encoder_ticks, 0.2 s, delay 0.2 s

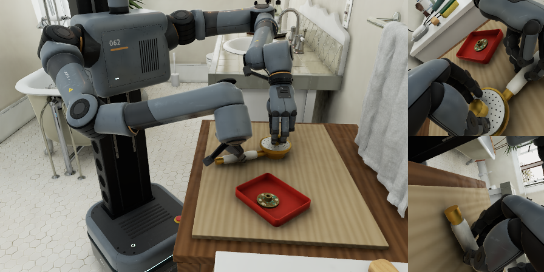R joints 60 20 -37 69 105 -99 -119, 552 53 33, 5 54 -84, -96 27 12, 15, tips 17 26 123, 25 59 125, 6 55 124, -14 43 56. L joints 71 76 -74 116 76 -45 25, 594 152 73, 0 0 -100, -79 61 0, 34, tips 17 -21 123, 26 -71 125, 6 -72 125, -13 -40 67. Torso joints 513. Camera 1071 -498 490, -68 56 -47, 64 77 -1
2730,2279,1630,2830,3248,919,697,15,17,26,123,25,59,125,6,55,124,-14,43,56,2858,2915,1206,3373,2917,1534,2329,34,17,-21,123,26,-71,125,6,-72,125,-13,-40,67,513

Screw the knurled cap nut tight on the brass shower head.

2728,2276,1634,2828,3243,914,695,0,19,55,113,24,43,118,6,42,117,-13,43,56,2794,2820,1256,3419,2590,1214,2960,34,17,-21,123,26,-71,125,6,-72,125,-13,-40,67,513
